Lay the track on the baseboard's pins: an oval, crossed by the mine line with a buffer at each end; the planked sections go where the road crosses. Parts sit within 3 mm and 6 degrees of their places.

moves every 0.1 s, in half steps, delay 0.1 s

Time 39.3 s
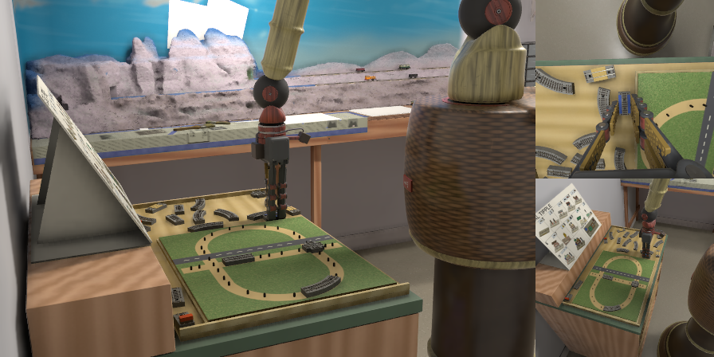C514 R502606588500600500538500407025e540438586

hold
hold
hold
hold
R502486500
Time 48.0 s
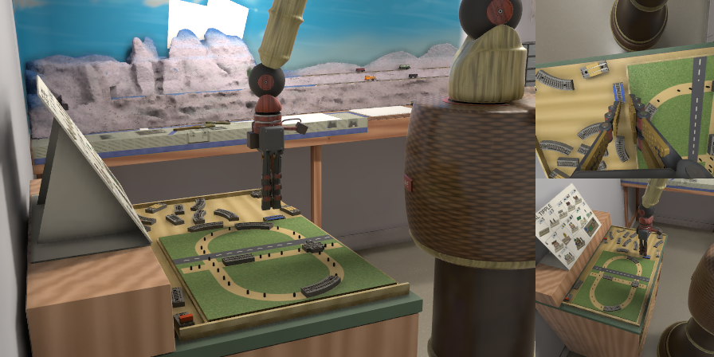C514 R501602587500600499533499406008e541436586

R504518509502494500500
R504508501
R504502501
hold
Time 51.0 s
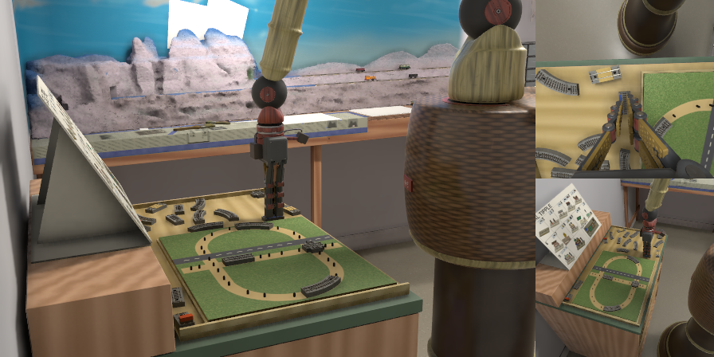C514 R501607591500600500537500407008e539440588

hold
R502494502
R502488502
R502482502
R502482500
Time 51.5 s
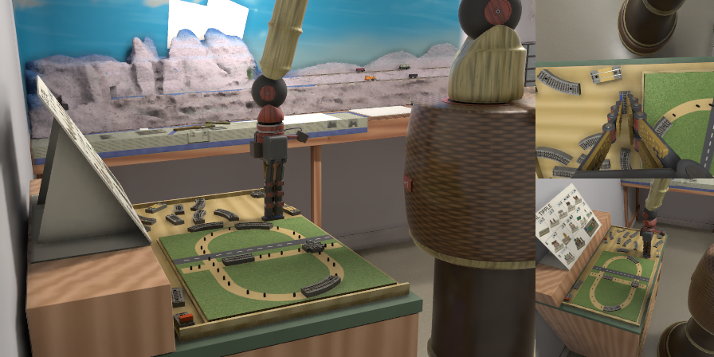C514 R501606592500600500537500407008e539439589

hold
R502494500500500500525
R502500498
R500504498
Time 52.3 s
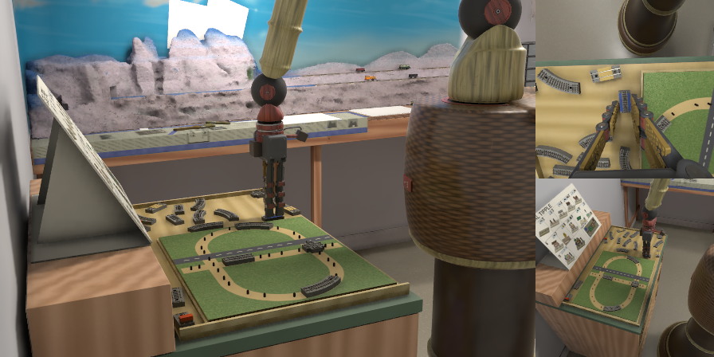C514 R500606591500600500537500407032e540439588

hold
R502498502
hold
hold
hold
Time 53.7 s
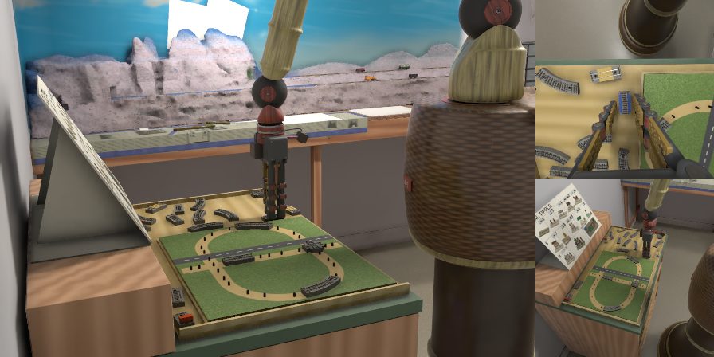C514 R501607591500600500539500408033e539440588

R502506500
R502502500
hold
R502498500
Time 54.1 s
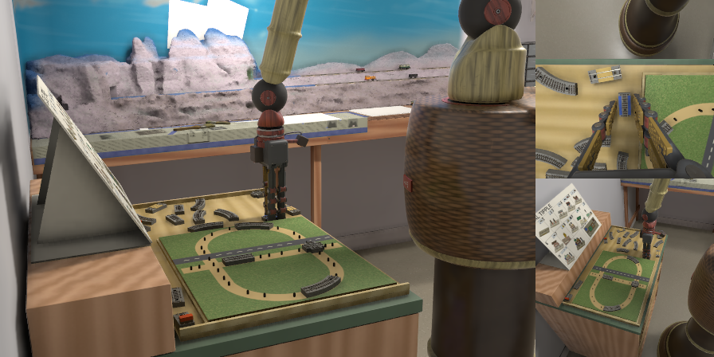C514 R501609591500600500540500408033e538441588

hold
hold
hold
hold
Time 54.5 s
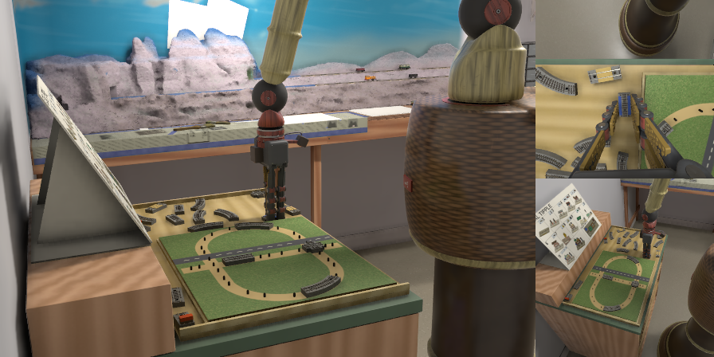C514 R501609591500600500540500408023e538441588

R502488500
R502476498500500500490
R501458486
R501450467
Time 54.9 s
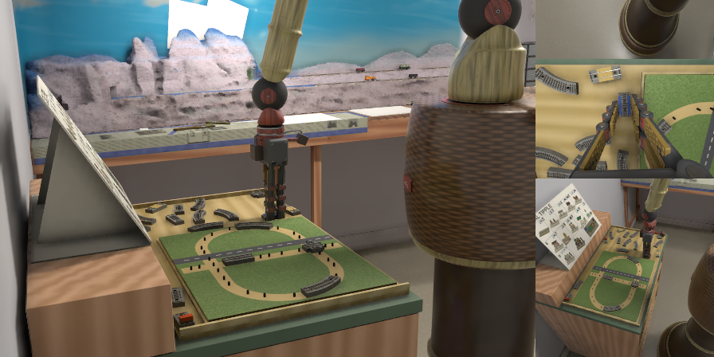C514 R501606591500600500540500408023e540438587

R497454438500502500500
R497468413
R494484396
R495494394498502500500
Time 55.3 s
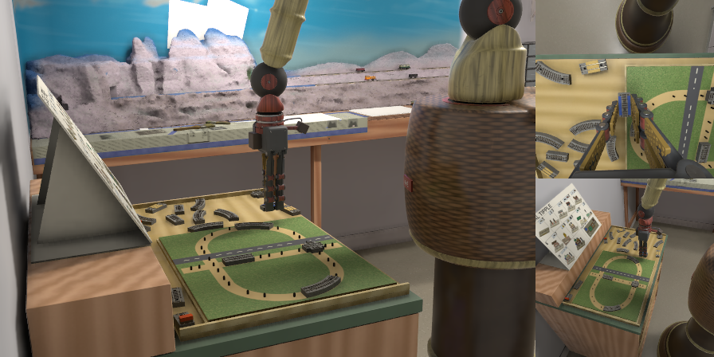C514 R500598577500600501539501408023e543433576

R497498395
R496498397
R496498397498502500500
R494498396
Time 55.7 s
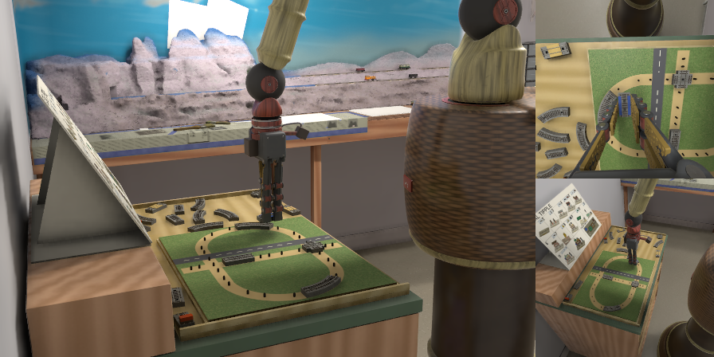C514 R499599554500600501538501408023e544435562

R494498396498502502500
R495500401
R497506413
R497510430498502500500
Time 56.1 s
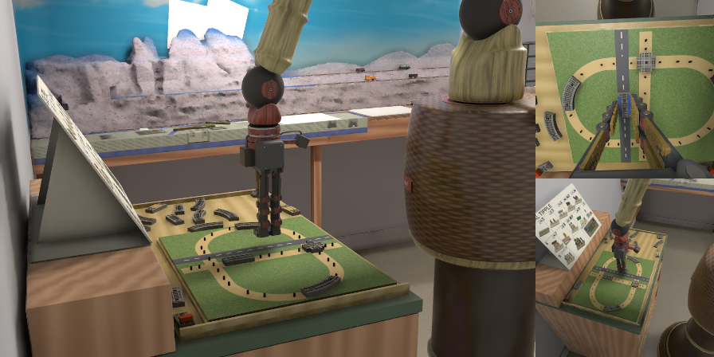C514 R497599533500600501537501407023e544438550

R497514458
R500514484
R502510498
hold
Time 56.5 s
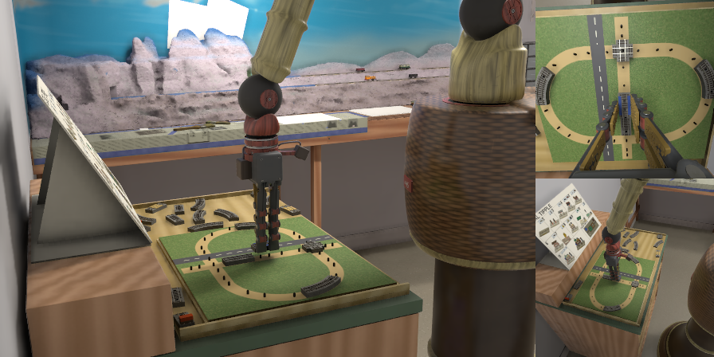C514 R496603524500600500536500407023e543441546

hold
hold
hold
R502498502
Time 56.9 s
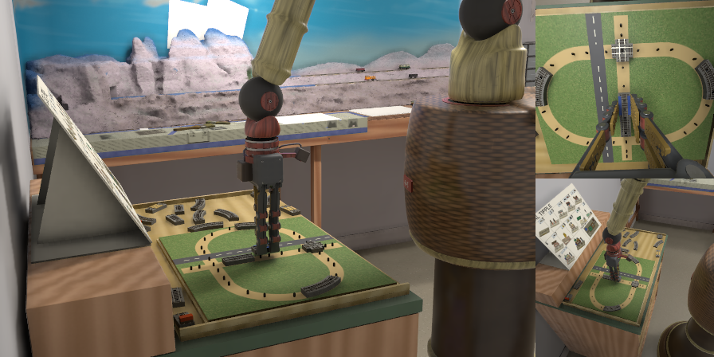C514 R497603525500600500536500407023e543441546

R502502502
R502506502
R502508502
R500508502
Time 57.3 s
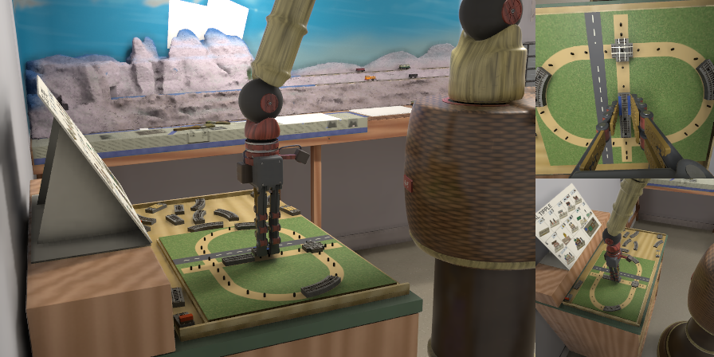C514 R497604525500600500536500407023e543442546

R500508502
R502506500
hold
hold
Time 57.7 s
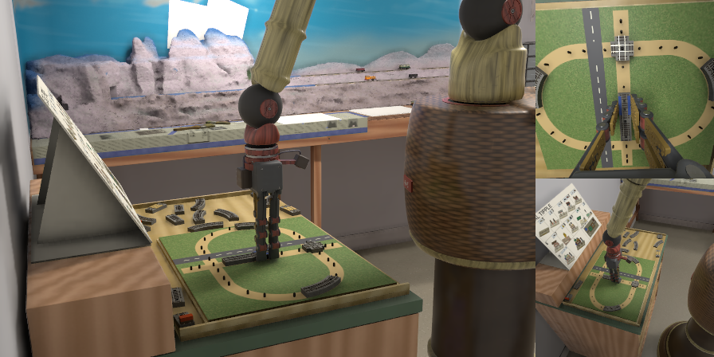C514 R496606524500600500536500407023e542444545

R502496502500500502510
R502496502500500502507
hold
hold
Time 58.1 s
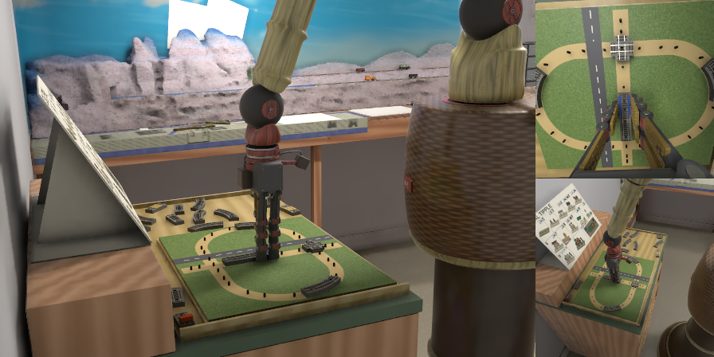C514 R496606524499600500536501407024e542444545

hold
hold
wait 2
R502488502
R501476504
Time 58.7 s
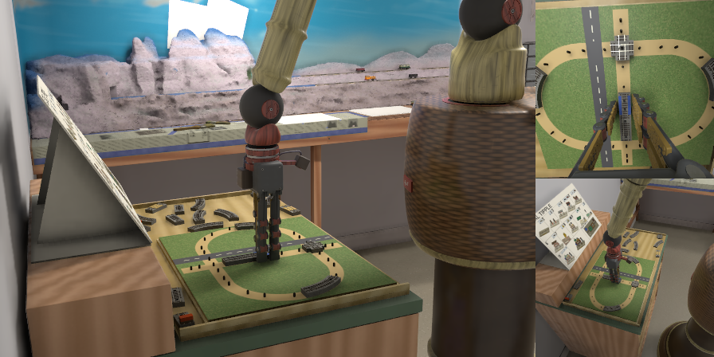C514 R496606525499600500536501407030e542443545

R495464511
R486458526498498500505
R468468552
R454484578500498498500
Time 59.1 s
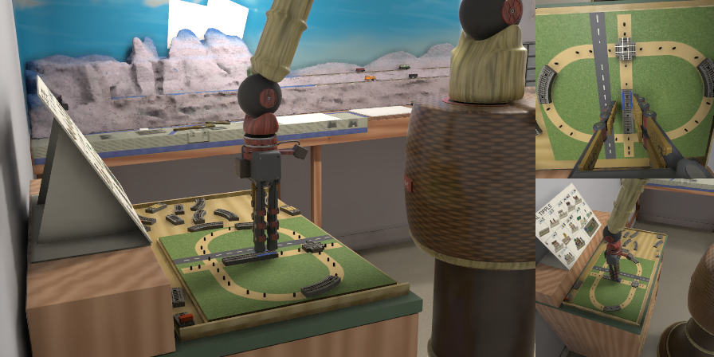C514 R494599528499600499537500407030e543438550

R446494588500496498500
R445496590500496500500
R446496588502496502500
R448496587
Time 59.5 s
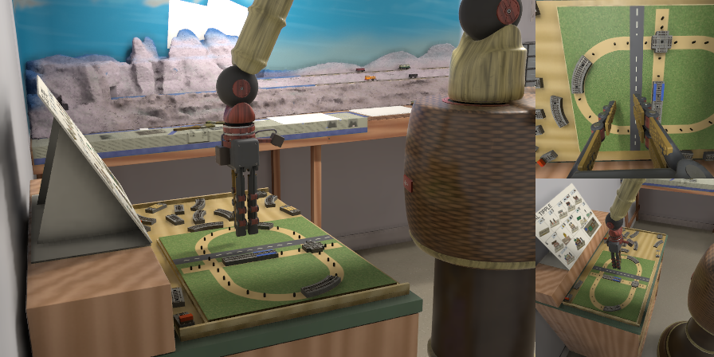C514 R484599543500600499539499408035e538440559

R448494587502496500500
R448498589
R446502588500496500500
R448508585
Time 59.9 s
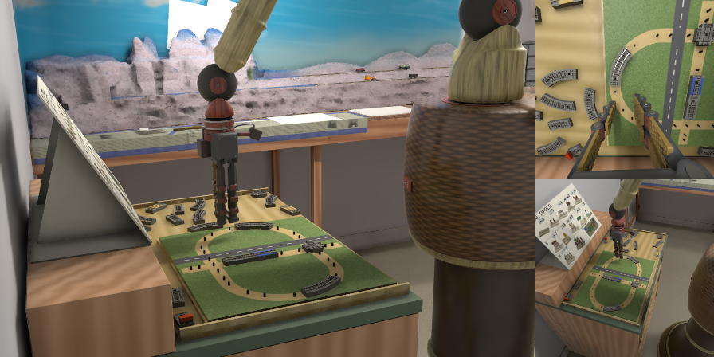C514 R471599564500600499541499409035e532445573

R457518572502496502500
R468526552
R485528530
R495520511
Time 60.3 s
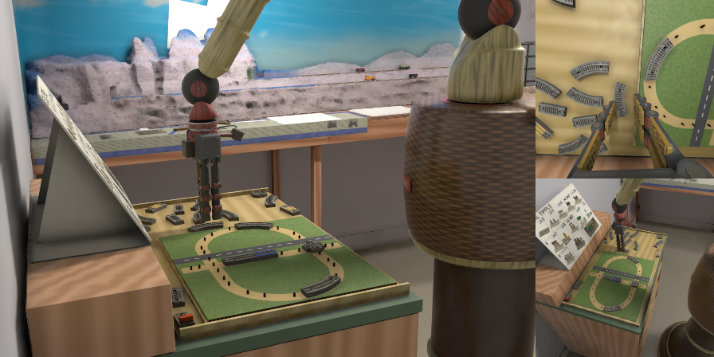C514 R462604577500600499543499410035e527451580

R502510500
hold
R502496500
hold
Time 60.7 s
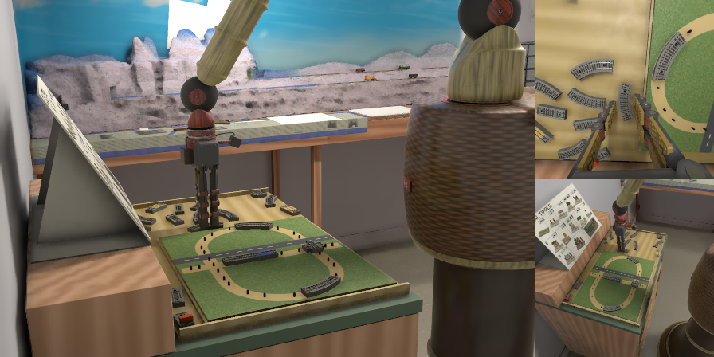C514 R462606578500600500543500410035e527452579

hold
R502502500
R502506500
R502508500
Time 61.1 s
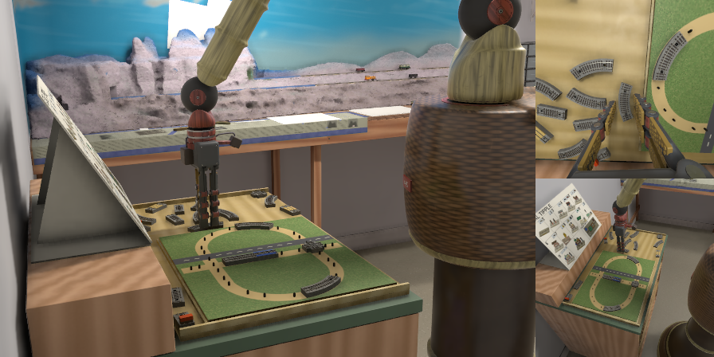C514 R462607578500600500543500410035e526453579

R502508502
R502508502500500500483
R503504503
R504500501
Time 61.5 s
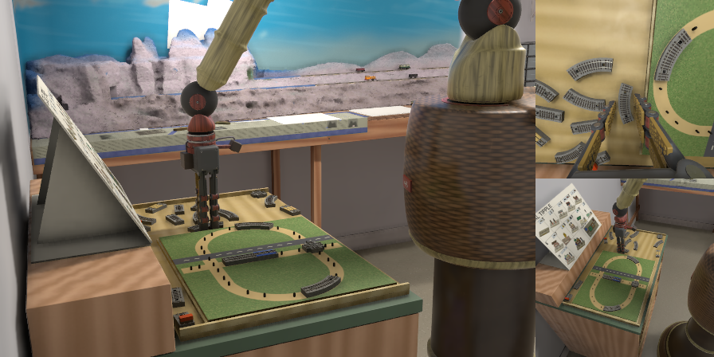C514 R462609578500600500543500410035e525455579

hold
hold
hold
R502488502
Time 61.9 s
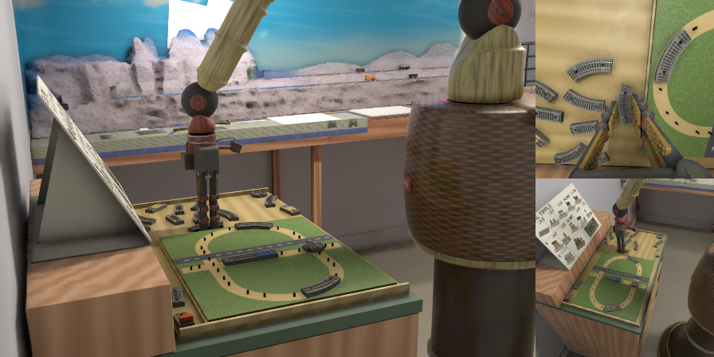C514 R462609578500600500543500410026e526455579

R502474500500498500500
R508456492500492500500
R517446477500484500500
R528452457500474500490
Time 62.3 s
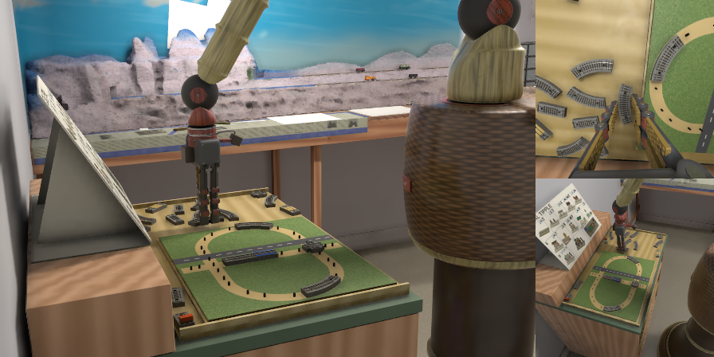C514 R463602575500600500548500412026e529449578

R538472441500468500500
R538494439500468498500
R530508449498474498500
R519516469498482500500
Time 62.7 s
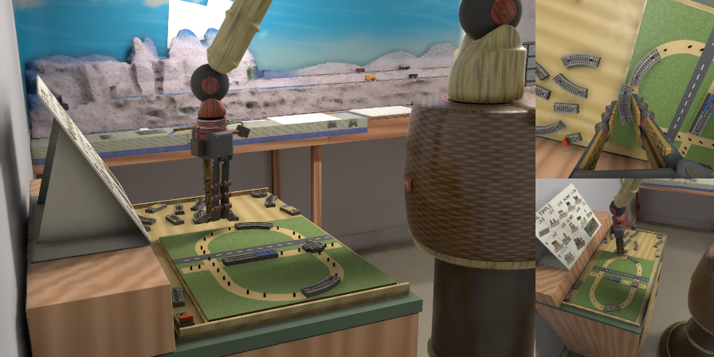C514 R470600563500600501566500425026e532445571

R511518488
hold
R503500503
R502496502500498500500
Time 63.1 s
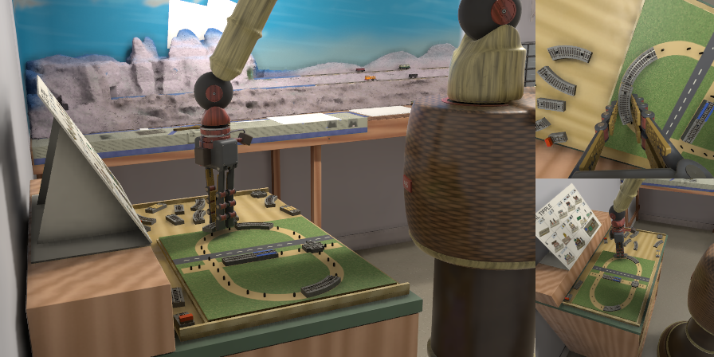C514 R471603562500600500569500427026e531446570

hold
R502496502500500500500
R502496502
hold
hold
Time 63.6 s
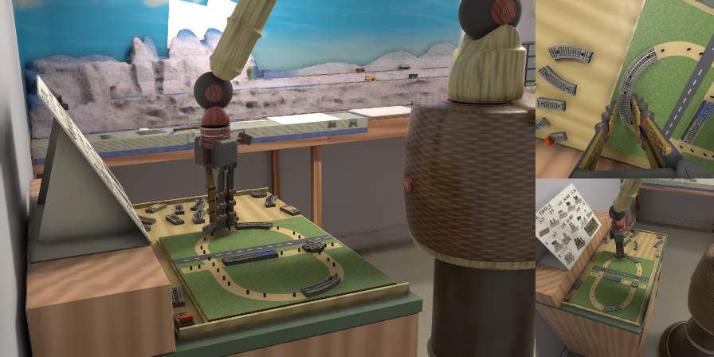C514 R471603562500600500569500428026e531446570

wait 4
R502498502
R502500502
R502504502500498502500
R504506501
R504508501
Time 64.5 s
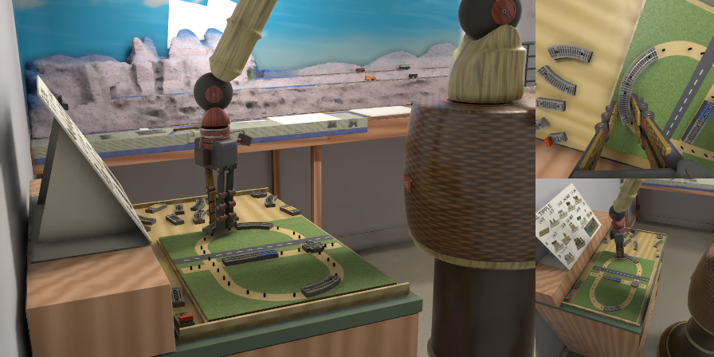C514 R471604562499600500570500428026e531447570

R502508502
R501508504
R503506503
hold
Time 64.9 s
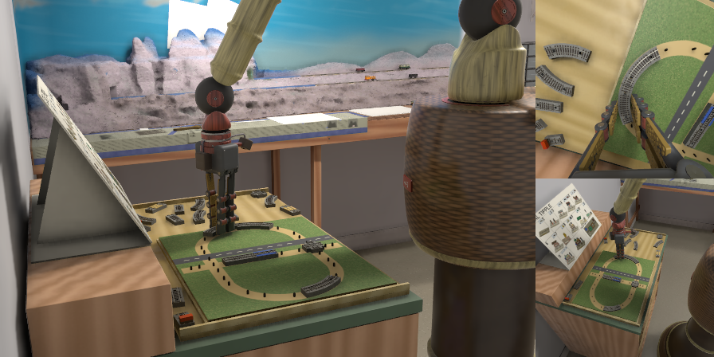C514 R472606562499600500570500428026e530449570

hold
hold
R502496502500500500510
R502498502500500500507
hold
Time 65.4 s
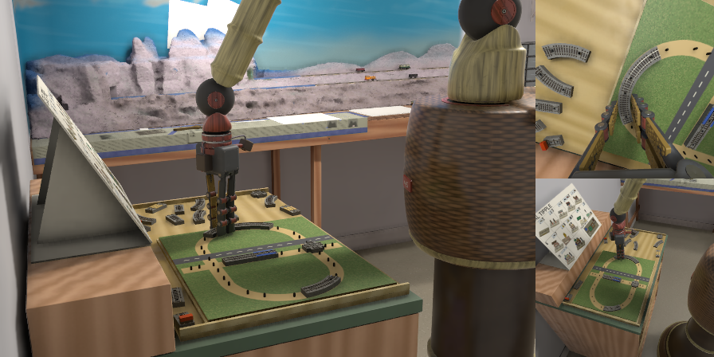C514 R472606562499600500570501428026e530449570

hold
hold
hold
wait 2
R502484500
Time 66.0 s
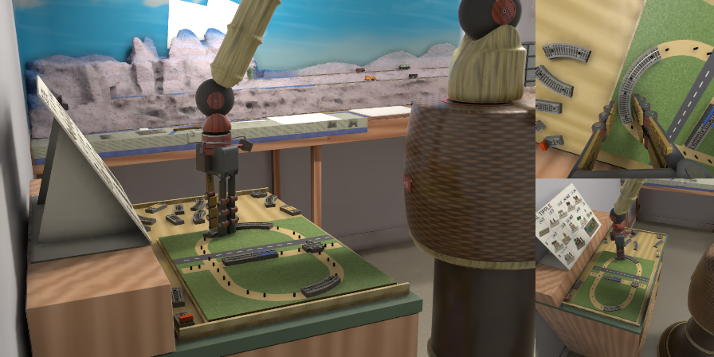C514 R472606562499600500570501428033e530449570

R501472506
R494462527500490500500
R487462557500480500500
R477472583498470500500
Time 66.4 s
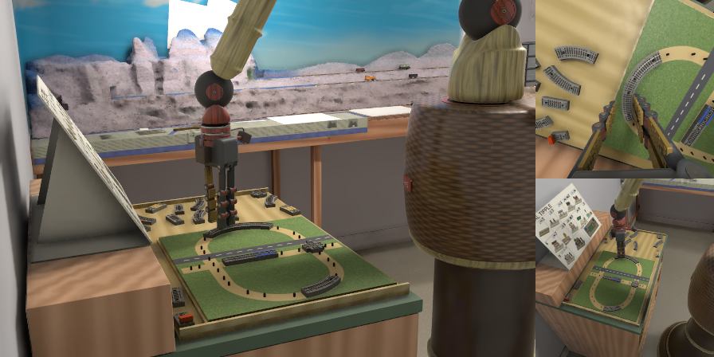C514 R470600567499600500574501433033e532445573

R471486602500466498500
R467494610500462498500
R467496610500462500500
R469496610500462500500
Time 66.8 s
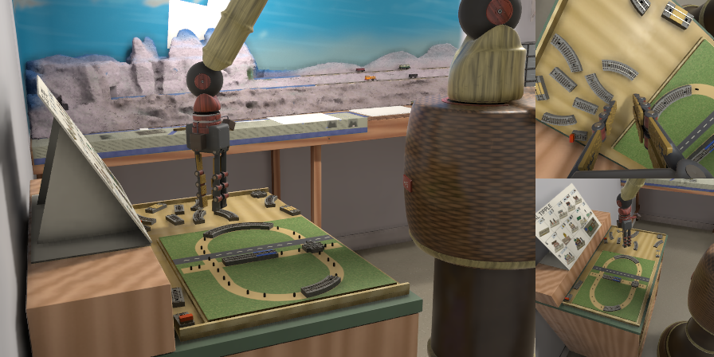C514 R463599589500600499589499455033e529447586

R470496608502462500500
R470498608502462502500
R470504606502462502500
R473516592502466500500
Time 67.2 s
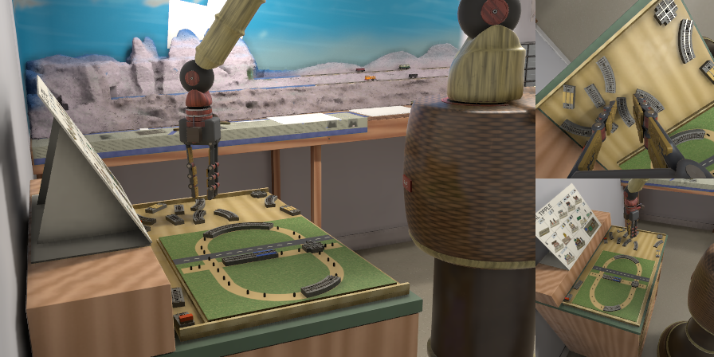C514 R457599611500600499598499481033e527452599

R478528571502472500500
R491532541502484500500
R497524516502492502500
R502510498
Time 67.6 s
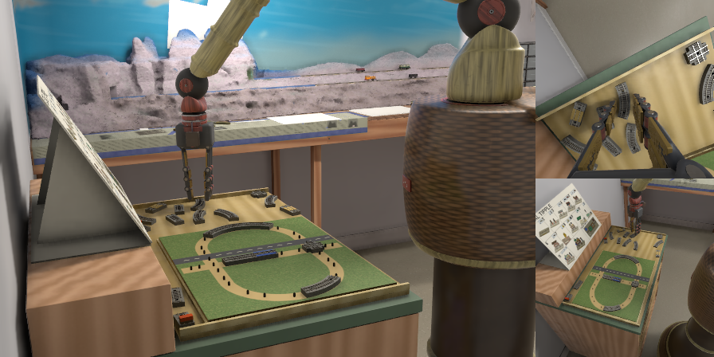C514 R453605622501600499600499494033e525459605

hold
hold
hold
R502498500
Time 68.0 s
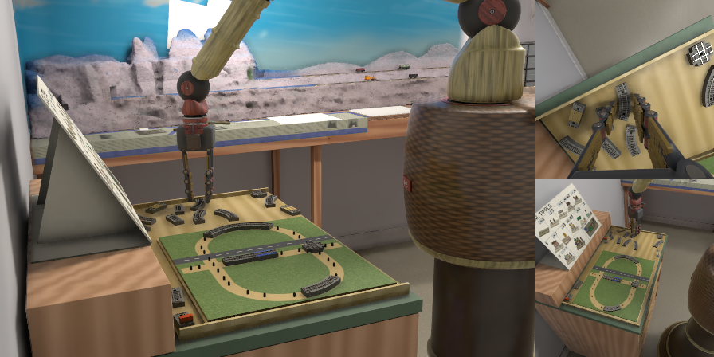C514 R453606622500600499600500495033e525460605

hold
R502498498
R503502497
R503508497
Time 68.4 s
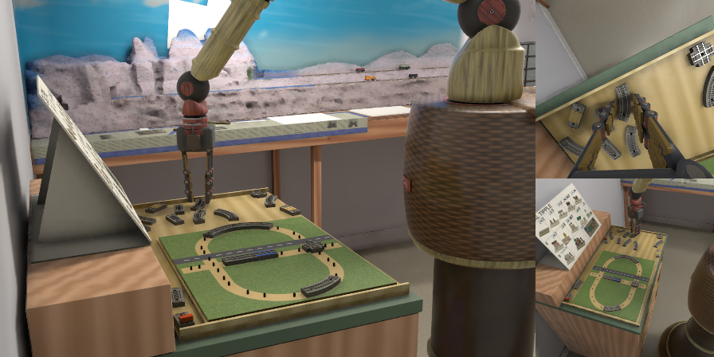C514 R453607622500600499600500495033e524460605

R502510498
R502508498500500500483
R502504498
R502502498
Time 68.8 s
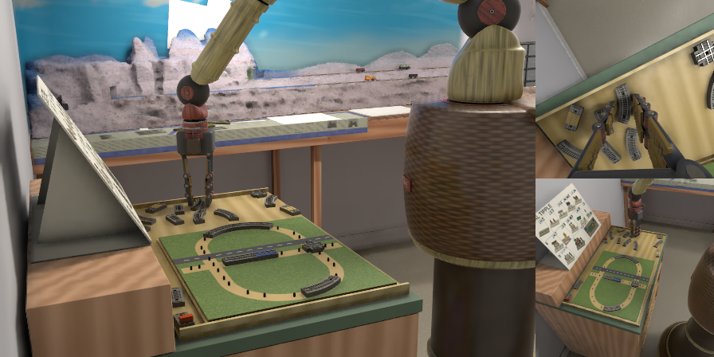C514 R453609622500600499600500495033e524462605

hold
hold
hold
hold
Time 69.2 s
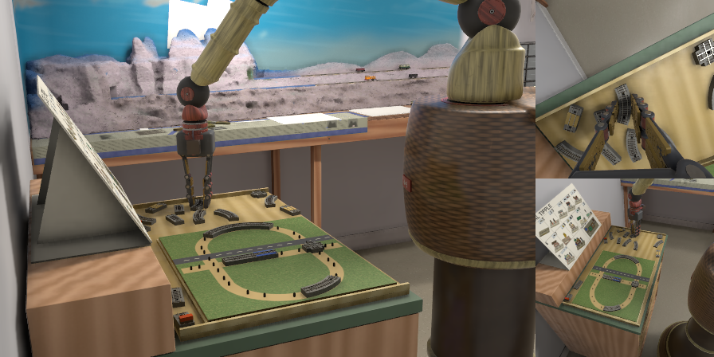C514 R453610622500600499600500495024e524463605

hold
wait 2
R502496498500500500490
R503496497
hold
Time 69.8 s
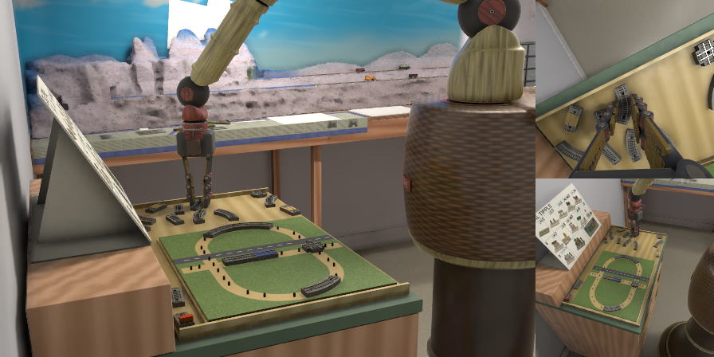C514 R453610622500600499600500495023e524463605

hold
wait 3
R503484497
R505472495
R512456484
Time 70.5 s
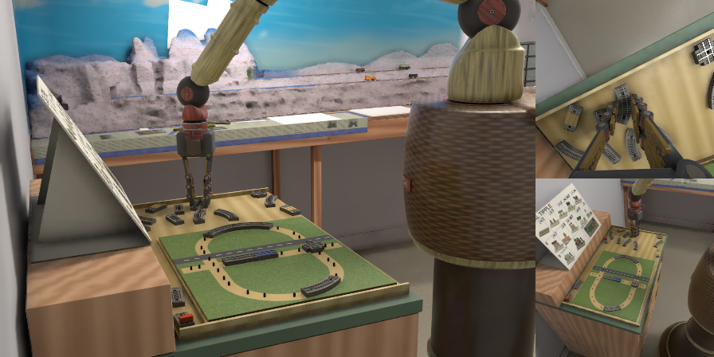C514 R453608621500600499600500495023e524460605

R523448468
R540452441
R553466420
R561484409
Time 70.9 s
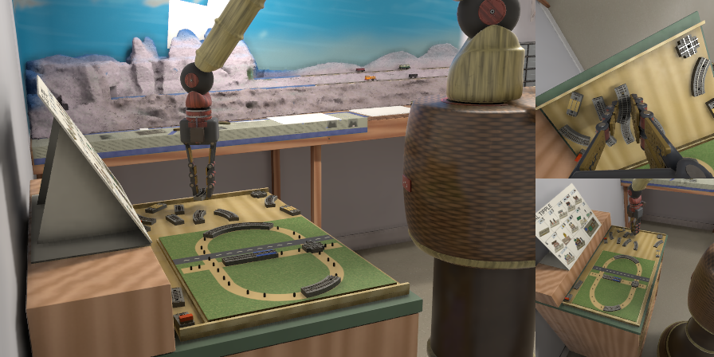C514 R459599613500600500600500495023e529449598

R560492407
R562498407
R561498409500498500500
R561498409
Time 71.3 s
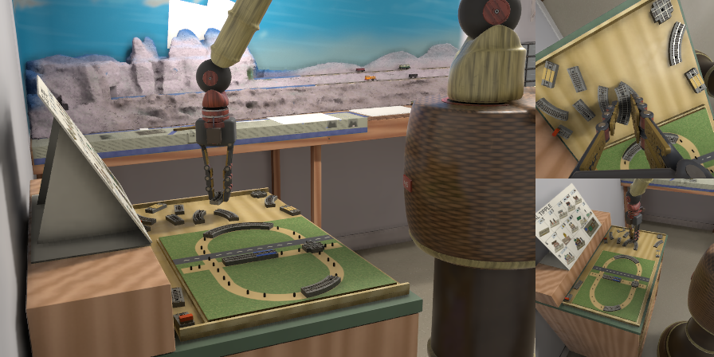C514 R472598594500600500600500495023e534442587

R563498410
R563498410498500498500
R561496409
R561496409
